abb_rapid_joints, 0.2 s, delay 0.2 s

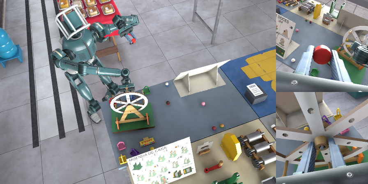R joints 105 -4 -124 49 -117 79 100, 711 -127 253, 65 -59 -49, -67 -75 1, 26. L joints 99 55 -52 122 -115 88 51, 487 205 478, 89 -16 -42, -18 -98 0, 32. Torso joints 335. Base. Camera 1503 -736 1631, -45 41 -79, 75 66 -9
T_ROB_R: MoveAbsJ [105.0,-3.5,-124.4,48.8,-117.0,78.8,99.9], vmax, fine, tool0;
T_ROB_R: g_MoveTo 25.6;
T_ROB_L: MoveAbsJ [98.8,54.9,-51.9,121.8,-115.0,87.6,50.8], vmax, fine, tool0;
T_ROB_L: g_MoveTo 32.3;
Set_torso [334.6];
Set_base [0.0,0.0,0.0];

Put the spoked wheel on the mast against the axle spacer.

T_ROB_R: MoveAbsJ [104.5,-3.6,-124.3,47.0,-116.9,78.1,98.5], vmax, fine, tool0;
T_ROB_R: g_MoveTo 0.0;
T_ROB_L: MoveAbsJ [98.8,55.0,-51.9,121.8,-114.9,87.6,50.8], vmax, fine, tool0;
T_ROB_L: g_MoveTo 0.4;
Set_base [0.2,0.1,0.0];
